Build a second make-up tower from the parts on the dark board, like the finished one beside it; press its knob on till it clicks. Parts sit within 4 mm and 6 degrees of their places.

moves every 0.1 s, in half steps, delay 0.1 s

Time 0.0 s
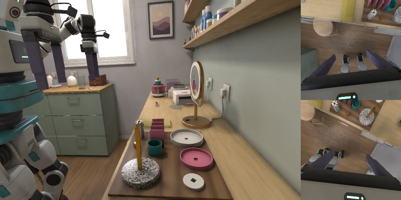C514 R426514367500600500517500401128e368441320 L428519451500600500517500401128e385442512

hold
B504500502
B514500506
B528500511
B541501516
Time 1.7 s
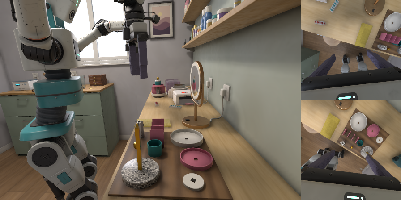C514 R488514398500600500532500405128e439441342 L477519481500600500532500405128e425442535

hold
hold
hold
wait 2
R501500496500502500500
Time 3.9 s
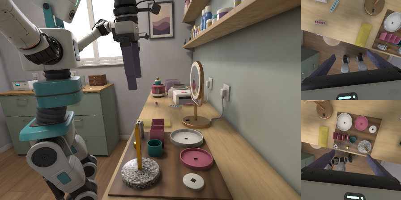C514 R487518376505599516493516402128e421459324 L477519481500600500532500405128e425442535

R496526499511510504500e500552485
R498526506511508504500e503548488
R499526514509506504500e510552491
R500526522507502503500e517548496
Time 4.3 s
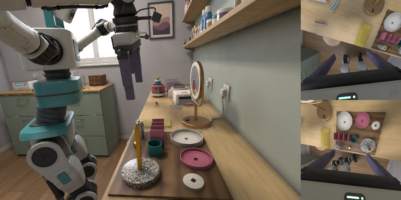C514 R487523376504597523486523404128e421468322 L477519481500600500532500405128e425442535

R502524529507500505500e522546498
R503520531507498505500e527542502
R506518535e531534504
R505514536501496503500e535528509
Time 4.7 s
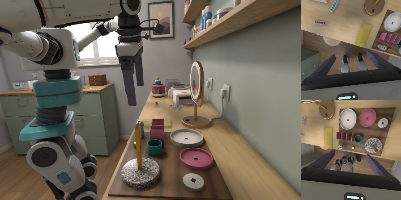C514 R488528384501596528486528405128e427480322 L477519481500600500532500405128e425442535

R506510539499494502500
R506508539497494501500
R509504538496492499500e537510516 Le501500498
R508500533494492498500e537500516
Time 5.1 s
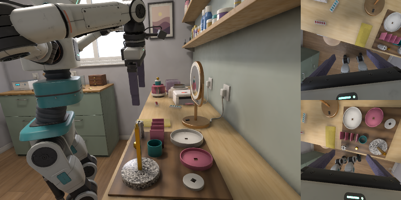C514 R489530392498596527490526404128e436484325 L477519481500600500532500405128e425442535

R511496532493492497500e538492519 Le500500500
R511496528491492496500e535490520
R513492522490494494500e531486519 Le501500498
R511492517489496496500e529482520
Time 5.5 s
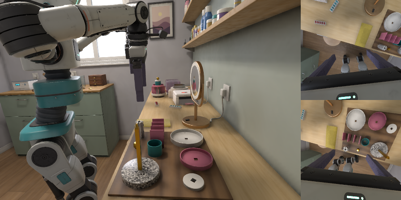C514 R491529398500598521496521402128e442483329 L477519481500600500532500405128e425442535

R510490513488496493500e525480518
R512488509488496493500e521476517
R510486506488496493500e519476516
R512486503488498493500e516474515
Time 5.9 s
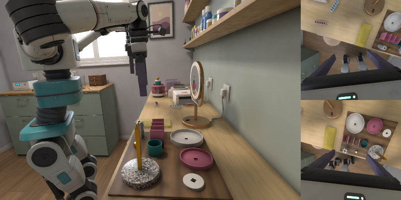C514 R494526400505599510500510400128e449477334 L477519481500600500532500405128e425442535

R511488500490500494500e512474513
R512488498490500494500e509478510
R510488497491500494500e507480509
R508488497491500494500e505482509
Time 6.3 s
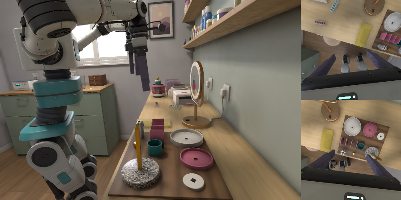C514 R496524400509600502500502400128e451472336 L477519481500600500532500405128e425442535

R506490496493500495500e503484508
R503492497495500496500e502488505
R503494497496500499500e501490503
R503498499496500499500
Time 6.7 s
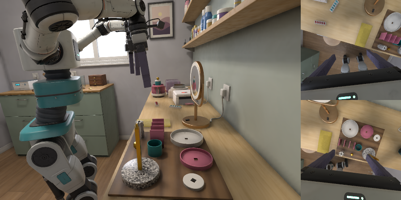C514 R497522399512599498500497400128e452469337 L477519481500600500532500405128e425442535

hold
hold
hold
hold
R505496498500502500500
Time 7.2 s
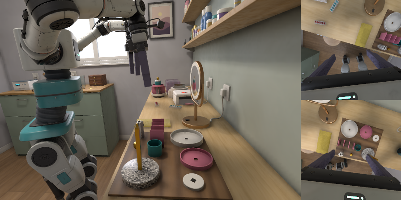C514 R497522399513599497500497400128e452468337 L477519481500600500532500405128e425442535

R512496496501504498460
R529524492502512494460
R546556486501522492460
R554574483500526489460
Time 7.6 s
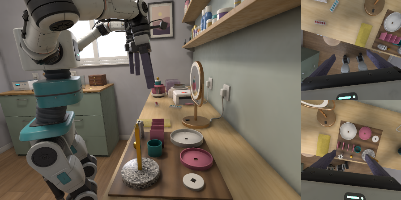C514 R503527397515599496490497401098e452470338 L477519481500600500532500405128e425442535

R559580482500526489460
R559582482500528489460
R559580482499528487460
R555578481499528487460e519514516
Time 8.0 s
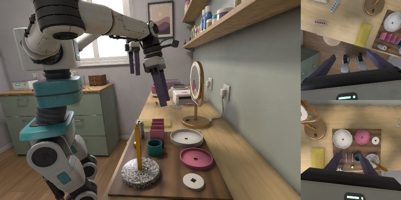C514 R516545393522597491470498405048e456475340 L477519481500600500532500405128e425442535

R550576483498528488473e521508519
R542572486497522490500
R532570491498516493500
R522572494500508496500
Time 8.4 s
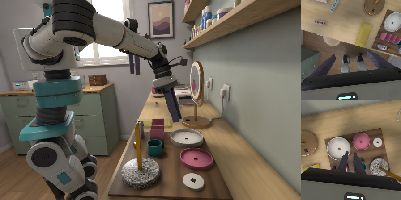C514 R526562390526595486453499411021e461478345 L477519481500600500532500405128e425442535

R515572495
R508558497
R503540499
R502518501
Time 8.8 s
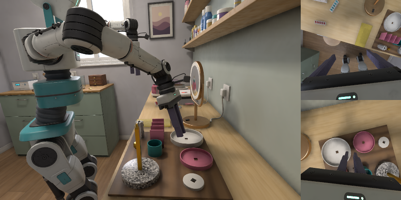C514 R528574389527595485453500412021e463481347 L477519481500600500532500405128e425442535

R500504500
hold
hold
R500510500
R498520499
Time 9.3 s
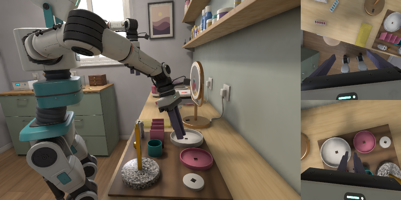C514 R528576389527595485453500412021e464482347 L477519481500600500532500405128e425442535

R498532499
R500536500
R500530500
R500520500501500498500
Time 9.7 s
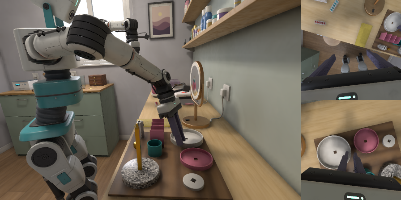C514 R528583389527595485453500412021e465485349 L477519481500600500532500405128e425442535

hold
hold
R499500502
R499500502500500500479
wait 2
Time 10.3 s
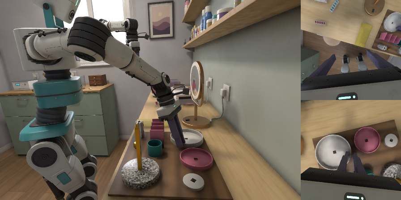C514 R527584389528595486453500412021e465486349 L477519481500600500532500405128e425442535

hold
hold
hold
hold
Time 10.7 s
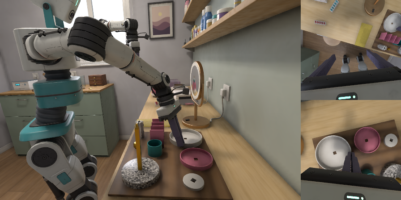C514 R527584389528595485453500412003e465486349 L477519481500600500532500405128e425442535

hold
R500484500
R501462498
R499432497e488470487
R494408493
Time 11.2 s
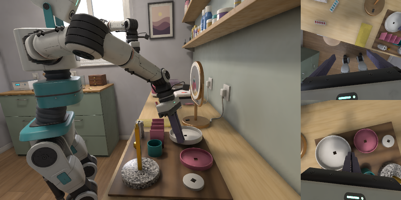C514 R527576389528595486453500412003e463482347 L477519481500600500532500405128e425442535

R479402481
R466408465
R453422449500502500500
R444434439
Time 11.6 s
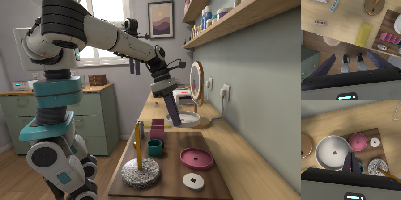C514 R521556382528595486453501412003e453478336 L477519481500600500532500405128e425442535

R436446434499504502500
R433452431
R432456428
R432456428500502500500
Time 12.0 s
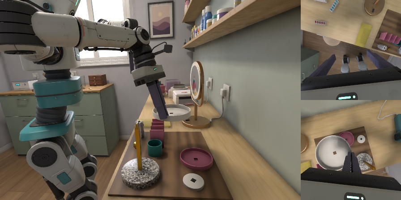C514 R506544367528595485451501413003e434483324 L477519481500600500532500405128e425442535

R432456428500504500500
R432456428e416544480
R432456426497502501500e423548489
R433460429497504501500e427540495
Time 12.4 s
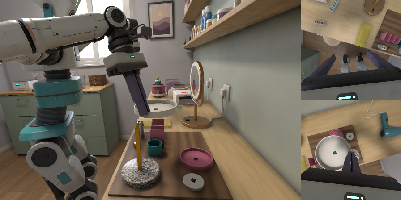C514 R491534351528595485450501413003e414493319 L477519481500600500532500405128e425443535

R438484435499504502500e422522497
R447510445e421508499
R469526464e442504501
R488530487
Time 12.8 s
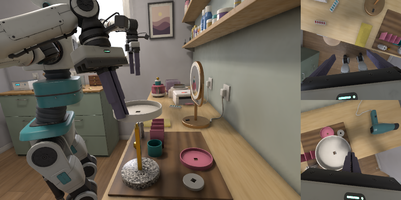C514 R480535340527595484449501414003e399497319 L477519481500600500532500405128e425442535

R499520497
R500506500
R500500500
hold
R500502500
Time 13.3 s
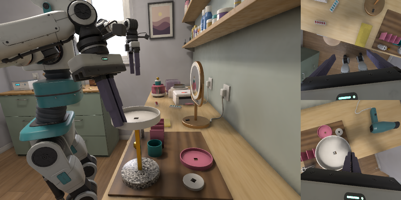C514 R480537339527595484449500414003e397497319 L477519481500600500532500405128e425442535

R500508500
R500518500
R500522500501500498500
R498524499
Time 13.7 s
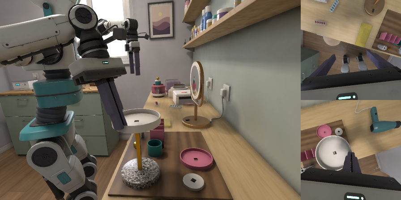C514 R480541339527595484449500414003e396497320 L477519481500600500532500405128e425442535

R498522499
R500520500
R502526501
R500536500e495504502
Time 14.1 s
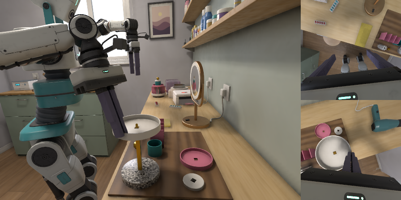C514 R480546339527595484449500414003e394497320 L477519481500600500532500405128e425442535

R500550500e490508503
R500562500e490504503
R500566500e493500502
R500566500e497502501
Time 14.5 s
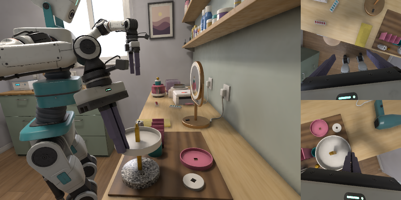C514 R480559339527595484449500414003e393497320 L477519481500600500532500405128e425442535

R500566500
R500566500
R498558499e506502500
R499546502e506506500
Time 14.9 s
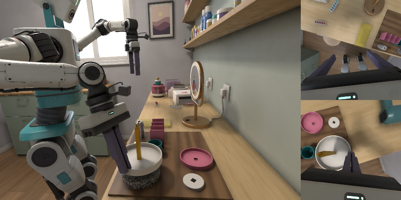C514 R480574339527595484449500414003e394497320 L477519481500600500532500405128e425442535

R499532502
R500520500
R500508500
hold
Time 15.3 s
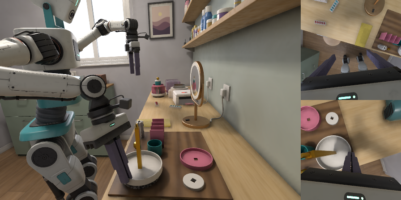C514 R480579339527595484449500414003e395497320 L477519481500600500532500405128e425442535

hold
R500500500500500500512
hold
hold
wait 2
